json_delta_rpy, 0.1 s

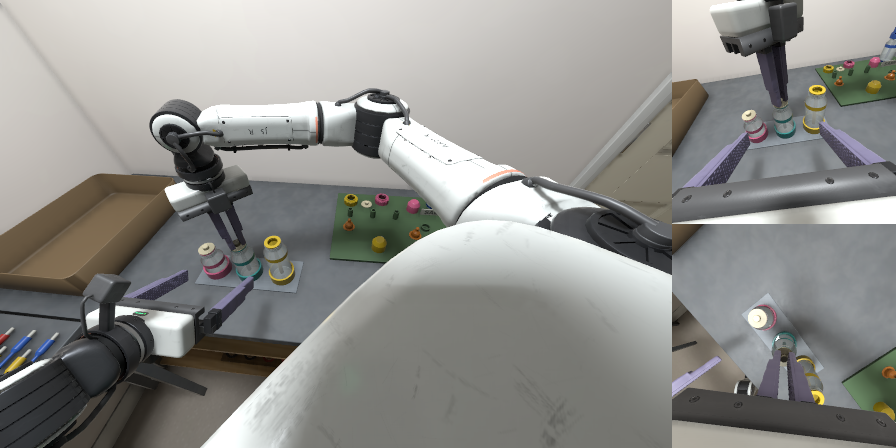R 520 -146 134, 1 1 -100, -14 -99 -1, 13. L 458 -65 133, 48 -66 -57, -81 -59 0, 128. Base. Head -47 45. Camera 125 -59 528, 48 -51 -71, -73 -68 0

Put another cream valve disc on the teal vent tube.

{"right": {"position": {"x": 0.2, "y": -0.4, "z": 0.0}, "grip": 0.21}}
